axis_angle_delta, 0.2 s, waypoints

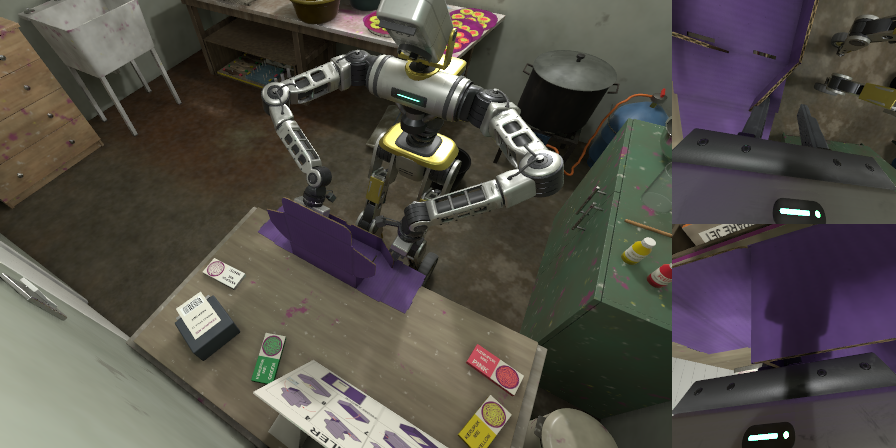R 537 -113 41, 54 2 -84, -4 100 0, 2. L 435 175 67, -5 -18 -98, -100 -5 6, 40. Base. Camera 983 377 969, -47 -37 -80, -57 82 -5

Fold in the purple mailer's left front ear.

right position: -0.1 0.0 -0.9; rotation: 0.71 -0.39 0.59 0.6; gripper: 0.1
left position: 1.4 -1.4 -0.1; rotation: 0.40 -0.90 0.16 0.2; gripper: 4.9
base: 0.1 0.0 0.0
